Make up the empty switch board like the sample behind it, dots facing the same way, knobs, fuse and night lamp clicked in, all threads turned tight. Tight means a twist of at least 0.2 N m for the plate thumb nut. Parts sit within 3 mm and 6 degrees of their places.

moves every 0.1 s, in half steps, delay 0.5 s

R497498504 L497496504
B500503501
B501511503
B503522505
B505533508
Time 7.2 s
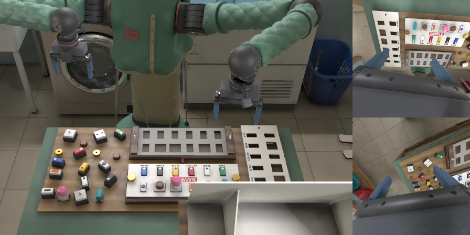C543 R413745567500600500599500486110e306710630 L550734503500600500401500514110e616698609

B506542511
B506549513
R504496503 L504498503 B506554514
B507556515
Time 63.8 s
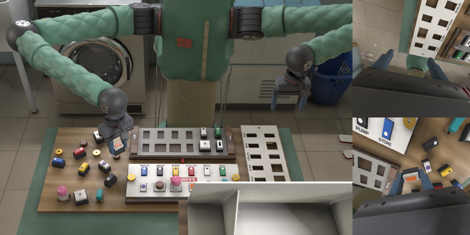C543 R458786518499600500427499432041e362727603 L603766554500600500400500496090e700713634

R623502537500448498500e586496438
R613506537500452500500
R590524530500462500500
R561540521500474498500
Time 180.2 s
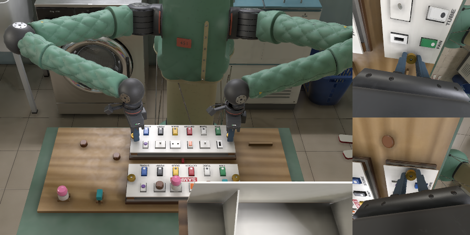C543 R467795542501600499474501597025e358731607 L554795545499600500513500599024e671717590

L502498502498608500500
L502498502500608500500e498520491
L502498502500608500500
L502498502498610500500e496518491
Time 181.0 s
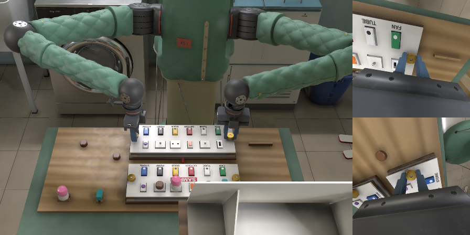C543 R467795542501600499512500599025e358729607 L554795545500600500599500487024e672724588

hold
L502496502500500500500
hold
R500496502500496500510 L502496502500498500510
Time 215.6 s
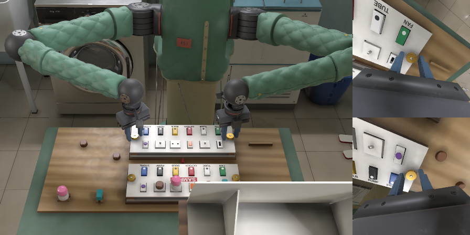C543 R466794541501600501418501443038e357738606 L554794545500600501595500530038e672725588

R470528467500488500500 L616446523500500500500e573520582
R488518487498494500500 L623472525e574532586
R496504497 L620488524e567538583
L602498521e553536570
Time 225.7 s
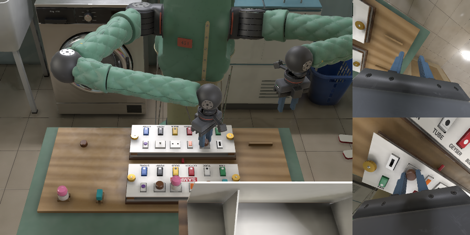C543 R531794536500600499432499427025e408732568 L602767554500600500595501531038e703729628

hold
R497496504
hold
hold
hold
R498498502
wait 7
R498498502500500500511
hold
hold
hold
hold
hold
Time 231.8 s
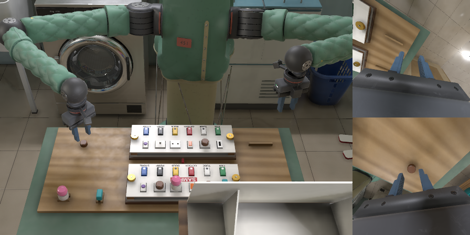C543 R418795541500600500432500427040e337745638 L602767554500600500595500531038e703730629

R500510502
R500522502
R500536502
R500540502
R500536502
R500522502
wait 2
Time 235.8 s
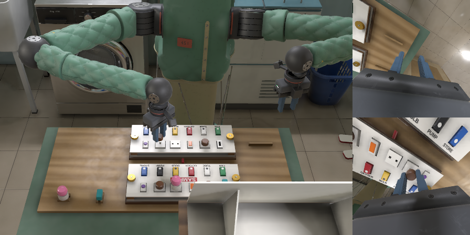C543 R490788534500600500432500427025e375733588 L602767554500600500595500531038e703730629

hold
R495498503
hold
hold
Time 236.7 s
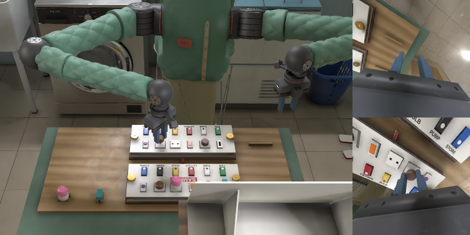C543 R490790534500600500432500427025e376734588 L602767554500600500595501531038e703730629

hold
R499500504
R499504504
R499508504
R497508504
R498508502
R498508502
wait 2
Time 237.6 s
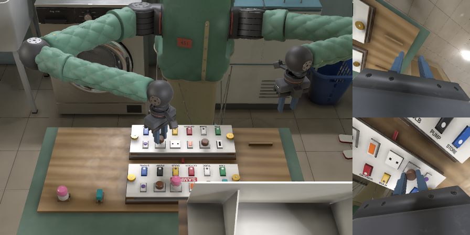C543 R490791534500600500432500427025e376734588 L602767554500600500595501531038e703730629

hold
hold
R500502502
R500506502
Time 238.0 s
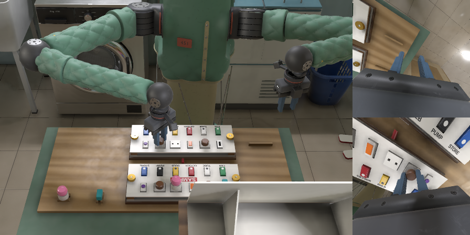C543 R490793534500600500432500427025e375736587 L602767554500600500595500531038e703730629

R500510502
R498508502e505504495
R498512502
R498514502
R497518504
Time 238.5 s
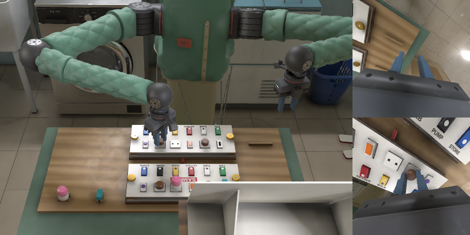C543 R490793534500600500432500427025e375736587 L602767554500600500595501531038e703730629

R497520504
hold
hold
R500512502
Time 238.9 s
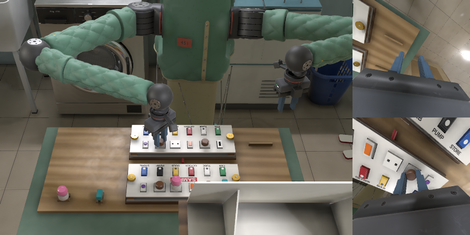C543 R490794534500600500432500427025e375736587 L602767554500600500595501531038e703730629

R498504502
R498500502
R497498504
hold
hold
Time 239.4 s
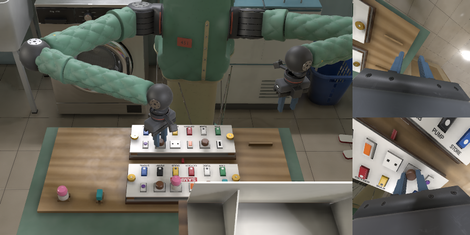C543 R490794534500600500432500427025e375736587 L602767554500600500595501531038e703730628

R500496502
R500494502
hold
hold
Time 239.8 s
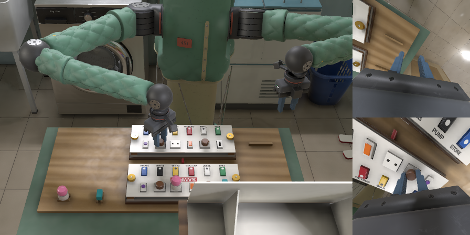C543 R490794534500600500432500427025e375736587 L602767554500600500595500531038e703730628

R498498502
hold
hold
hold
R500498502500500500511
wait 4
R497496504
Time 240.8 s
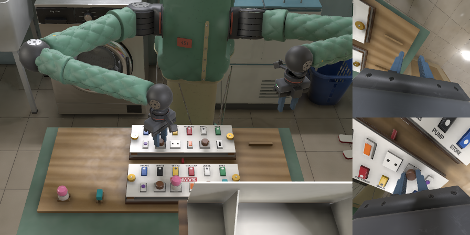C543 R490794534500600500432500427025e375736587 L602767554500600500595501531038e703730629

hold
hold
R498498502
hold
hold
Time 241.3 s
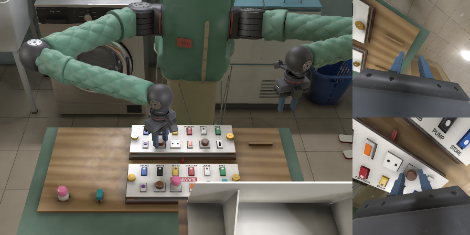C543 R490794534500600500432500427036e376736587 L602767554500600500595501531038e703730629

R498480502
R493462496500502500500
R481454482500508500500
R466460465500516500500
R444476442500526500500
R428490424500534500496
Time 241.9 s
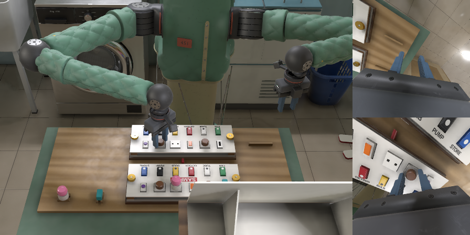C543 R490794534500600500432500427036e375736587 L602767554500600500595501531038e703730629

R418498412500538500500e493506505
R413498405500540500500e498504502
R413498405498540500500e503506496
R413498405498540502500
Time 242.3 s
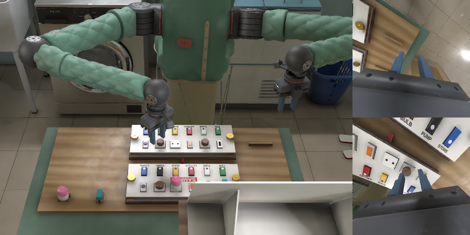C543 R488787532500600500429500429036e375733589 L602767554500600500595501531038e703730629

R413500405498542502500
R413508405498542502500
R421526415500536500500
R433542427500530500500
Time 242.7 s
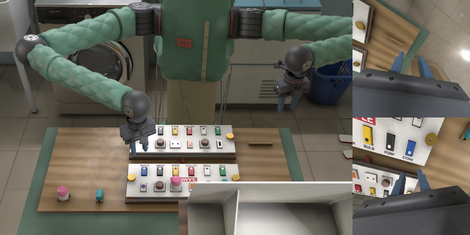C543 R471786512500600501412501452032e372734591 L602767554500600500595500531038e703730629

R453540448498522502500
R471526470498514502500
R488512489
hold
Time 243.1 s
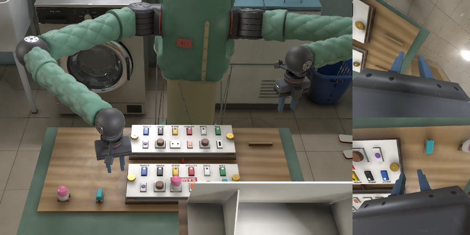C543 R453787492500600500402500480032e372735590 L602767554500600500595501531038e703730629

R500498502
hold
hold
hold
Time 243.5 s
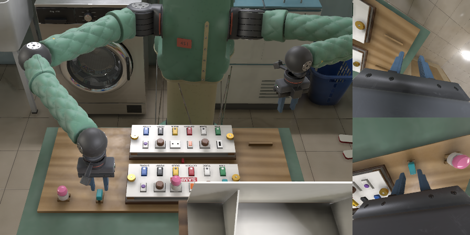C543 R443794480500600501400500497032e374739588 L602767554500600500595500531038e703730629

hold
hold
R500496502
hold
hold
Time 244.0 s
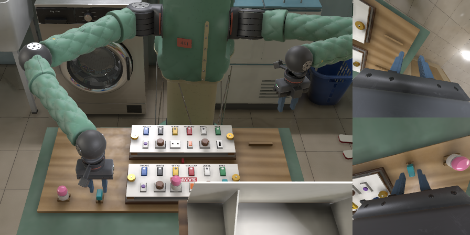C543 R442795480500600500400500497032e375740587 L602767554500600500595501531038e703730629

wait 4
R499506504
R499514506498500500500e508506491
R497524505
R497526504
R498524502
R498514502
R498506502
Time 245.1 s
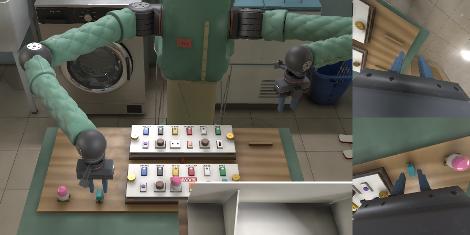C543 R442795480500600500400500497032e375740587 L602767554500600500595501531038e703730629

hold
R498498502500500500477
hold
hold
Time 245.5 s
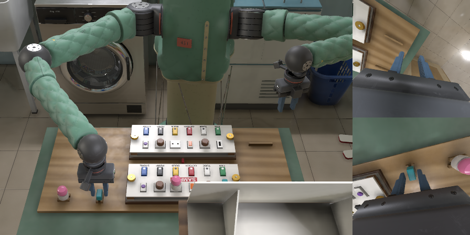C543 R442801480500600500400500497032e374741588 L602767554500600500595500531038e703730629

hold
hold
hold
R499480504
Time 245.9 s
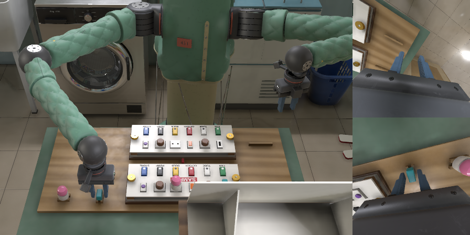C543 R442802480500600500400500497032e374742588 L602767554500600500595501531038e703730629

R501458504
R511426508
R525408517
R551420531
R575448544e526478483
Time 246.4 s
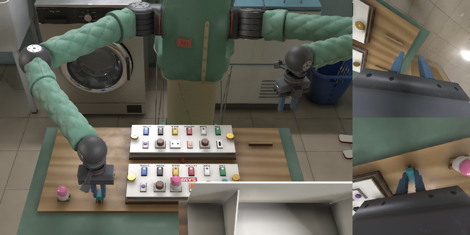C543 R442802480500600500400500497017e374742588 L602767554500600500595501531038e703730629

R597474554e528482481
R614488564
R615498568
R615498568
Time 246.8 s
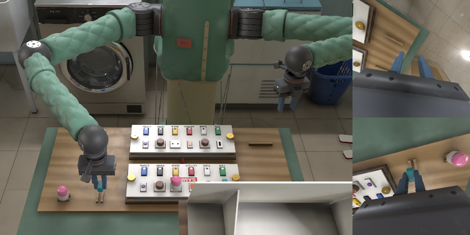C543 R445789481500600500400500497017e375736588 L602767554500600500595500531038e703730629

R615496566
R617496567e554490464
R619498569e559490463
R617498569e563492462
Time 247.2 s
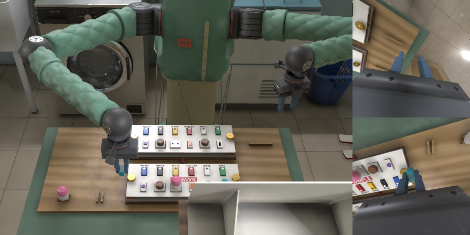C543 R464782492499600499400499497017e378731586 L603767554500600500595501531038e703730629

R615498566e567496461
R613496566e573494460
R613496566500498498500e577494461
R613496566e581494461
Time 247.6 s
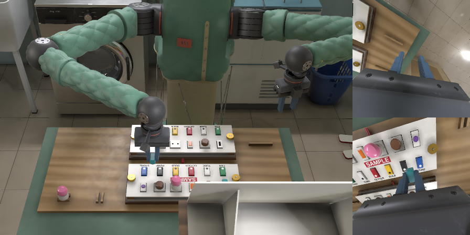C543 R485782504500600499400500497017e386729581 L602767554500600500595500531038e703730629

R609498565e583496464
R598500559e582498468
R578512546
R555524532
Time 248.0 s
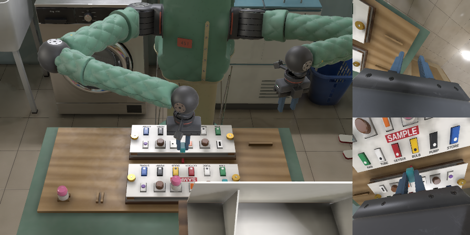C543 R513782519499600500400499497017e399726574 L603767554500600500595500531038e703730629

R527528518
R509526508
R499516504
hold
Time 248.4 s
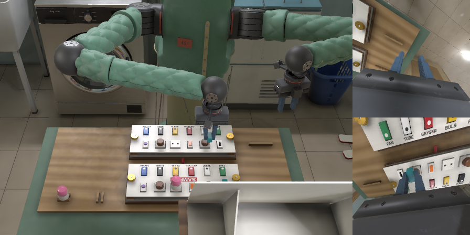C543 R534783531500600500400500497017e415723567 L603767554500600500595500531038e703730628

hold
hold
hold
hold
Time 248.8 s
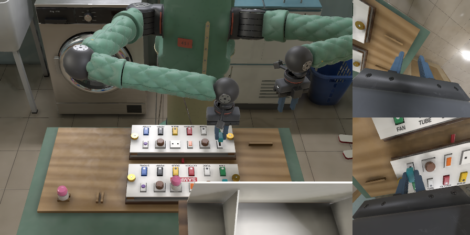C543 R544788536500600500400500497017e421726564 L602767554500600500595500531038e703729628

R496496501
hold
hold
hold
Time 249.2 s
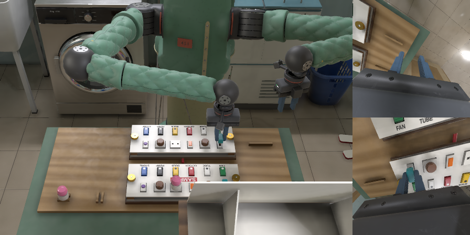C543 R544789536500600500400500496017e421726564 L603767554500600500595501531038e703730628

hold
hold
hold
R500502502
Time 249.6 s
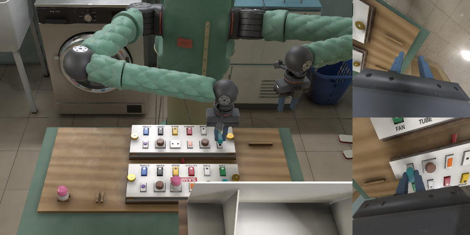C543 R544789536500600500400500497017e421726564 L602767554500600500595500531038e703730628

R500508502
R499510504
R499508504
R500508502
R498508502
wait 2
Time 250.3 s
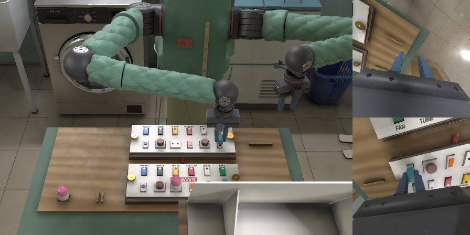C543 R544791536500600500400500497017e421727564 L602767554500600500595501531038e703730628

hold
hold
hold
R498506502
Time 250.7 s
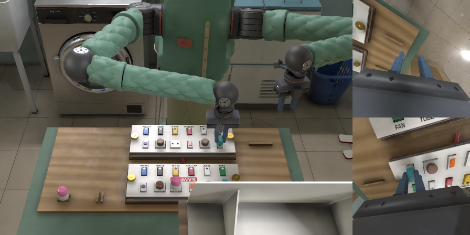C543 R544791536500600500400500496017e421727564 L602767554500600500595501531038e703729628

R500504502
hold
R498504502
R498502500
R496502499
R496504501
hold
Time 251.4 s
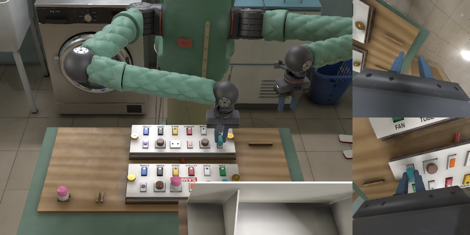C543 R544791536500600500400500496017e421728564 L602767554500600500595500531038e703730628

R497500504
R497502504
hold
R498504502
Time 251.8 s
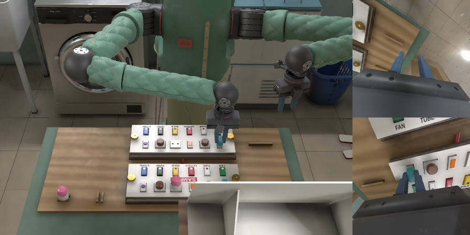C543 R544792536500600500400500496017e421728564 L603767554500600500595501531038e703730628

R498506502500500500500
R498508502
R498510502498500500500
R498510502
R498512502
R498514502
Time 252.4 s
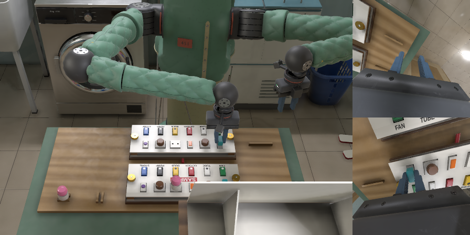C543 R544792536501600499400501496017e421728564 L602767554500600500595501531038e703729628

R498514502
R498516502
hold
R498514502
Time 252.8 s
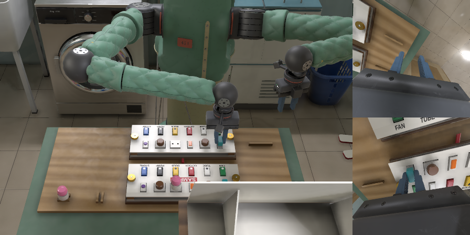C543 R544793536501600498400501496017e421728564 L602767554500600500595501531038e703729628

R498514502
hold
R497516504
R498498502
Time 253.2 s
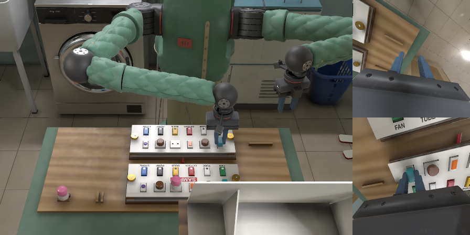C543 R544794536501600498400501496017e421729564 L602767554500600500595501531038e703730628

hold
hold
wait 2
R498496502
R498494502
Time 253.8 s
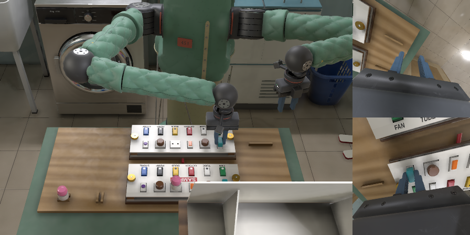C543 R544794536501600499400501496017e421729564 L602767554500600500595501531038e703730628

hold
hold
R498494502500500500511
hold
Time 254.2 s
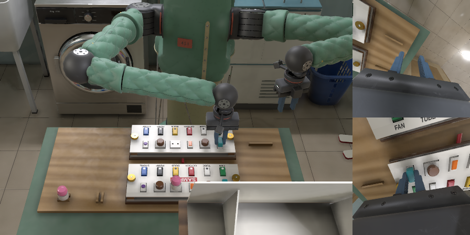C543 R544794536501600499400501496017e421729564 L602767554500600500595501531038e703730628

hold
R498494502498500500500
hold
hold
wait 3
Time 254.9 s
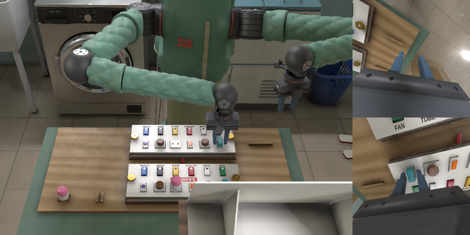C543 R544793536501600499400501496028e421729564 L602767554500600500595500531038e703729628

R496480501
R488464500
R469458490
R447468481
R417480467
R396492459500500500520
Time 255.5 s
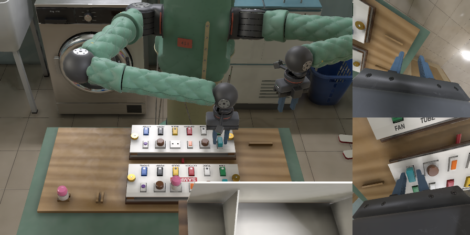C543 R544793536501600498400501496028e421728564 L602767554500600500595501531038e703730628

R383498452
R380498449e424518534
R377498451e430514535
R377496451502500500500e434514536
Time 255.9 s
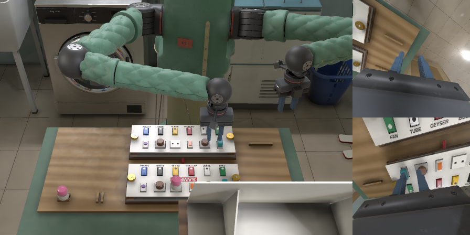C543 R539787533501600498400501496028e415726566 L603767554499600500595501531038e703729628

R377498451
R374498448
R377498451
R375498450
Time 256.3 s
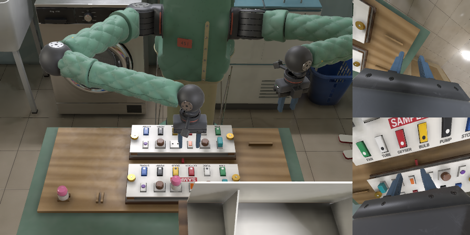C543 R513786522501600499400501496048e398729573 L602767554500600500595500531038e703730628

R379498451e461512529
R379498451
R380496449
R378496449
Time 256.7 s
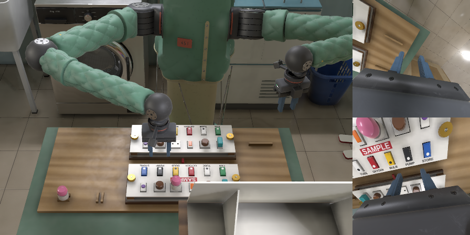C543 R487786511501600500400501496048e384731582 L602767554500600500595501531038e703730629

R376498448
R377498451500500502500e488508510
R375498450e493506505
R381496451e498506500
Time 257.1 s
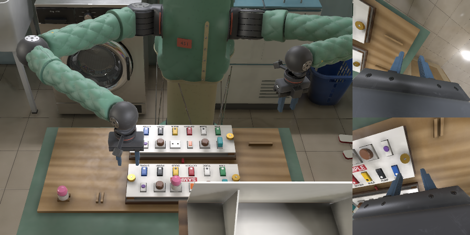C543 R465786502501600500400501496048e373734590 L602767554500600500595500531038e703730629

R390500457
R408502463
R436508475
R462512484
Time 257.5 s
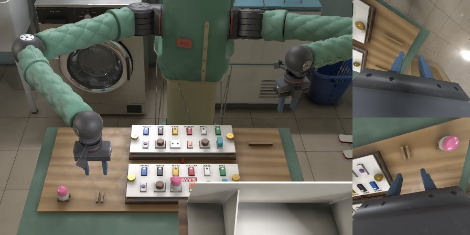C543 R437786489501600500400501496048e367736595 L602767554500600500595500531038e703730629

R483508494
hold
hold
R500496502
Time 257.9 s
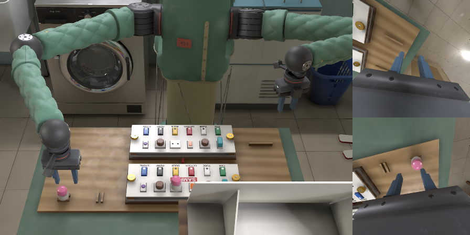C543 R415787480501600500400501496048e365737597 L602767554500600500595500531038e703730629

hold
R500498502
R502498502
hold
